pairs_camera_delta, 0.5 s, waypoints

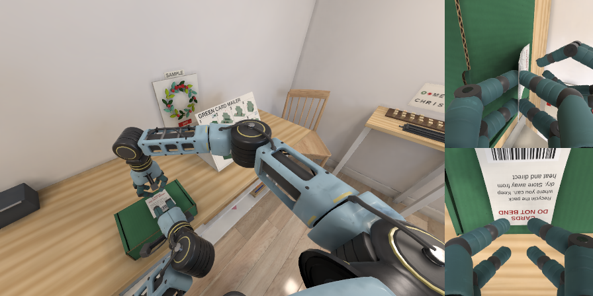R -251 146 542, -6 71 70, -76 42 -49, 17, tips 18 -17 131, 19 17 131, -19 17 131, -19 -17 131. L -187 202 483, -58 -7 81, -31 -90 -30, 0, tips 19 5 130, 19 -5 130, -19 -5 131, -19 5 131. Base. Camera 1372, 0 -77 -64

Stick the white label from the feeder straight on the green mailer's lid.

R: position x=-4 y=+20 z=+14 rotation rx=+0.2 ry=-0.3 rz=+0.3 grip=-1 index index_x=+0 index_y=+0 index_z=+0 middle middle_x=+0 middle_y=+0 middle_z=+0 ring ring_x=+0 ring_y=+0 ring_z=+0 | L: position x=+0 y=+0 z=+0 rotation rx=+0.0 ry=+0.0 rz=+0.1 thumb thumb_x=+0 thumb_y=-6 thumb_z=-3 index index_x=+0 index_y=+10 index_z=-5 middle middle_x=+0 middle_y=+11 middle_z=-6 ring ring_x=+0 ring_y=-12 ring_z=-6 | base forward=+0 left=+0 turn_left=+0.0
